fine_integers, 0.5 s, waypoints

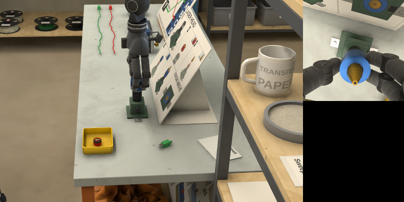R 732 -406 119, 0 0 -100, 0 -100 0, 33, tips 0 -28 176, 15 28 178, -15 27 178. Camera 348 -1838 849, 26 84 -48, 96 -28 2
73160,-40578,11851,31398,54,-7,3344,0,-2849,17604,1517,2789,17816,-1517,2700,17775

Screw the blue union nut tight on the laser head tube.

73318,-40628,11881,27906,-14330,38,1813,0,-1502,17157,1517,1572,17476,-1517,1646,17476
